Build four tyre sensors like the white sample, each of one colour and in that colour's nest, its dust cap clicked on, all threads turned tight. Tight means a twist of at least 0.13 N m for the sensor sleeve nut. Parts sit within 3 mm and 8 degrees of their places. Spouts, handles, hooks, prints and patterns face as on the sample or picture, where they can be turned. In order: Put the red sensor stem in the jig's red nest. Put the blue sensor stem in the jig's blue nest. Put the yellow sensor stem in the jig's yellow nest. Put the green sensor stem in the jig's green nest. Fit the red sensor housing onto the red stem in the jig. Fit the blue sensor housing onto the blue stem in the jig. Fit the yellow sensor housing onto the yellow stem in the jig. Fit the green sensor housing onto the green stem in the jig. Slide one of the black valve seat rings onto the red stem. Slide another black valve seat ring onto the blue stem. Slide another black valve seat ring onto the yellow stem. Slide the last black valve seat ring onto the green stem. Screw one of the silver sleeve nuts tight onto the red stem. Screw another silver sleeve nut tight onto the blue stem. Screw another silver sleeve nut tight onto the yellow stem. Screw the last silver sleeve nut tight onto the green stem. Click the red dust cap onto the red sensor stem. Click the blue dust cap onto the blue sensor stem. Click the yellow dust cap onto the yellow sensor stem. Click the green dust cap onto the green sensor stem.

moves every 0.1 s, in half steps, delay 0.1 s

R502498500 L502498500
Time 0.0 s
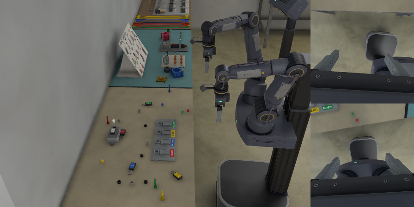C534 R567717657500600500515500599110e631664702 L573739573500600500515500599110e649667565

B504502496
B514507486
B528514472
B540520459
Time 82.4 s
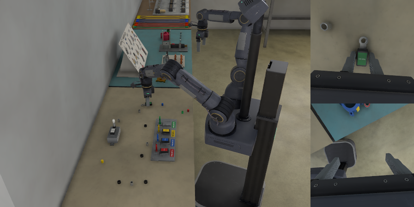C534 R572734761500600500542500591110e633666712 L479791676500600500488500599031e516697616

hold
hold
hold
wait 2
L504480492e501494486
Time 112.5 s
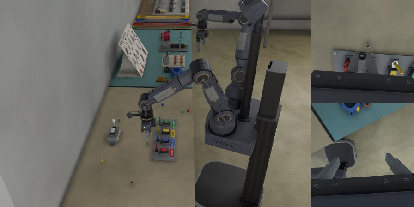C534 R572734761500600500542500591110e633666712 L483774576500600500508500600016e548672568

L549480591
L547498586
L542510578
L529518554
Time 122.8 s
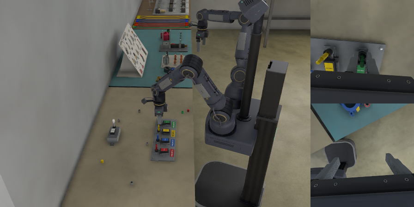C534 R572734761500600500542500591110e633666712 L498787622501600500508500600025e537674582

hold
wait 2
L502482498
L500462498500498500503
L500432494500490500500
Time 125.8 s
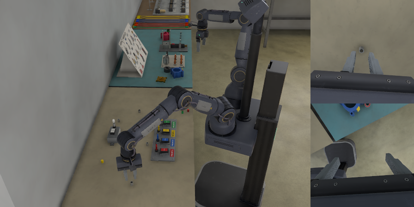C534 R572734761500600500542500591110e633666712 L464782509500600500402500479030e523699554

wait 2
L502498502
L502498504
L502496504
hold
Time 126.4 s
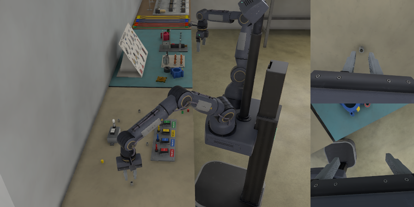C534 R572734761500600500542500591110e633666712 L463782509500600500402500480030e523699554

hold
hold
L504510500500484500500
L506524500500470500500
L506536500500472500500
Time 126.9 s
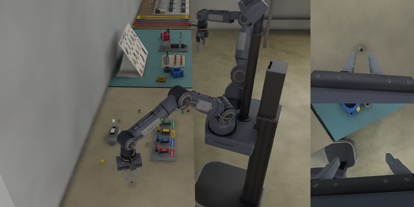C534 R572734761500600500542500591110e633666712 L464783509500600500404500473030e523699554

L504538500500482500489
L502532500500490500500
L502520500
L502508500
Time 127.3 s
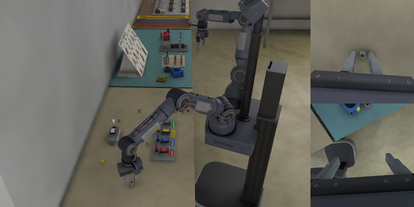C534 R572734761500600500542500591110e633666712 L464790509500600500408500461030e521702554

hold
hold
L502498502500500500490
hold
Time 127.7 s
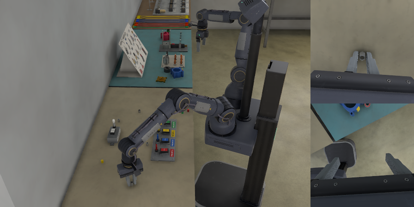C534 R572734761500600500542500591110e633666712 L464791509500600500408500461019e521702554

hold
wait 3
L504482506500494500500
L511468513500484500500
L522456537500474502500
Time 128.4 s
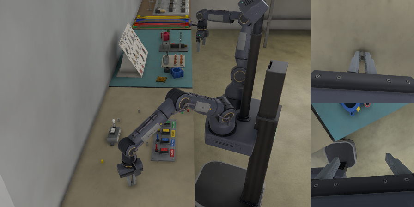C534 R572734761500600500542500591110e633666712 L464789510500600500409500459012e522700555

L535454560500466500500
L544456576500464500500
L547462580500464500500
L549466583500462500500
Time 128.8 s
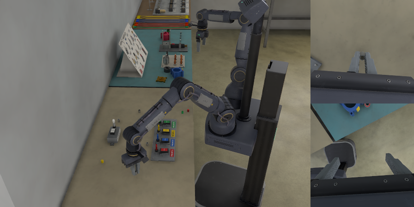C534 R572734761500600500542500591110e633666712 L470782520500600500419500441012e527689561

L549466583500462500500
L549466583502464498500
L549466581502464498500
L549466583500462500500e569460512
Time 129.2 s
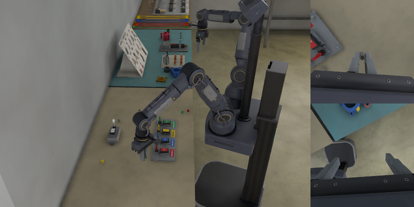C534 R572734761500600500542500591110e633666712 L480775537499600500437499422012e539676570

L547470584500462500500
L547484582500462500500
L542502574502464500500
L531512552502470500500
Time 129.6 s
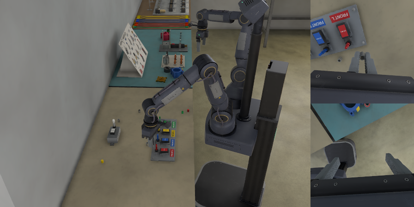C534 R572734761500600500542500591110e633666712 L489770555499600499460499408012e553669572

L520516531502478498500
L509510514500488500500
hold
L502498500
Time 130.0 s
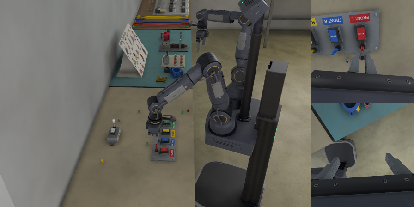C534 R572734761500600500542500591110e632666712 L493772563500600500476500403012e556668572

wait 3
L502500498
L502500496
hold
hold
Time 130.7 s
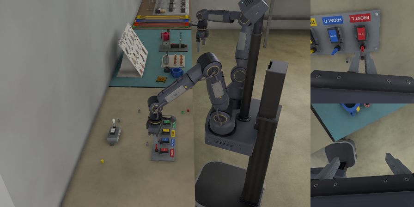C534 R572734761500600500542500591110e632666712 L493773562499600500476500403012e556668572

hold
L504504500
L504510500
L504516500
L502518500
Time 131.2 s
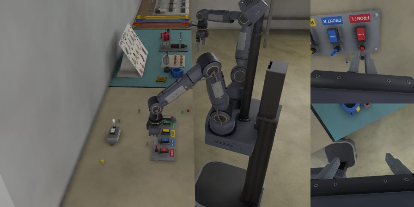C534 R572734761500600500542500591110e632666712 L494774562499600500476500403012e556668572

L502522500
L502524500
L504528500
L502528500
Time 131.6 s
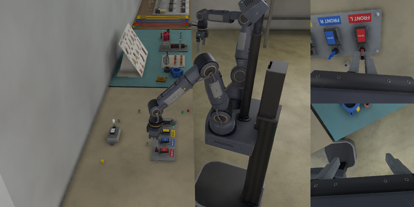C534 R572734761500600500542500591110e632666712 L494779562500600500476500403012e552669573

L502522498
L502514498500506500500
L502508500500536500500
L502502500500570500500
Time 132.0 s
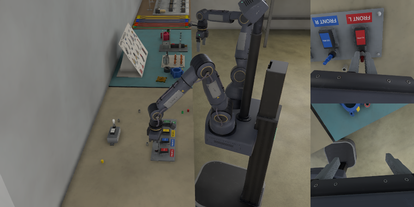C534 R572734761500600500542500591110e632666712 L494783562500600500475500403012e549670573

L502502500500598500500
L502502500500612500500
L502502500500616500500
L502502498500618500500
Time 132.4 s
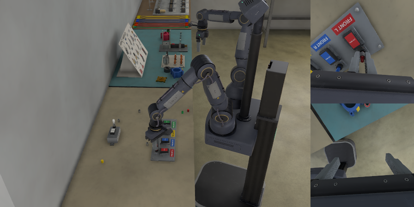C534 R572734761500600500542500591110e632666712 L494783562500600500417500444012e550670571

L502502498500618500500
L502502498500620500500
L502502500500618500500
L502502500500620500500
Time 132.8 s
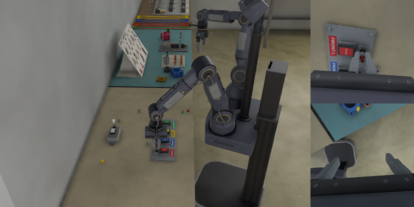C534 R572734761500600500542500591110e632666712 L494783562500600500401500513012e550671569

L502502500500618500500
L502502498500620500500
L502502498500620500500
L502502500500618500500
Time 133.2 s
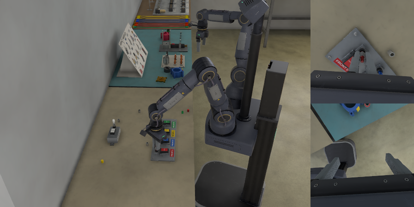C534 R572734761500600500542500591110e632666712 L494783562500600501444500583012e551671567

L502502500498620500500
L502502500500620500500
L502502498500618500500
L502502498500620500500
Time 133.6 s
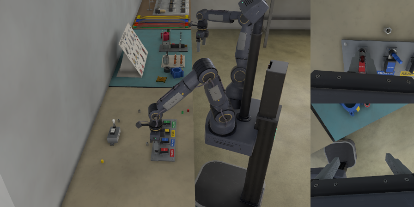C534 R572734761500600500542500591110e632666712 L494783562500600500534500594012e551672565

L502502498500620500500
L502502500500618500500
L502502500500620500500
L502502500500618500500
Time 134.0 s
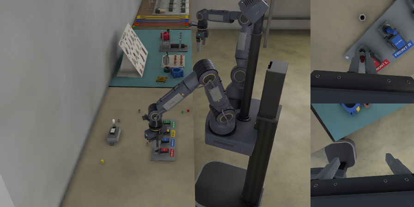C534 R572734761500600500542500591110e632666712 L494783562500600500592500538012e552672564

L502502500500620500500
L502502500500618500500
L502502500500620500500
L502502500500618500500
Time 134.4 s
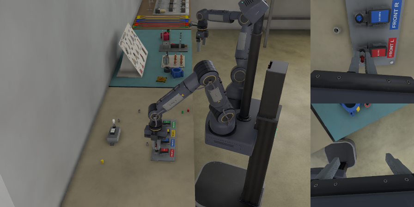C534 R572734761500600500542500591110e632666712 L494783562500600500594500466012e552673563

L502502498500608500500
L502502498500590500500
L502502498500558500500
hold
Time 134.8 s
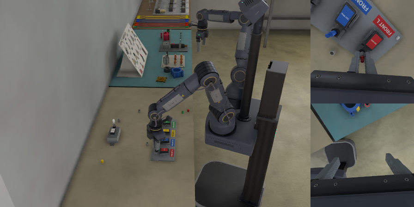C534 R572734761500600500542500591110e632666712 L494783562500600500546500411012e552673561

hold
hold
L502502500500500500510
hold
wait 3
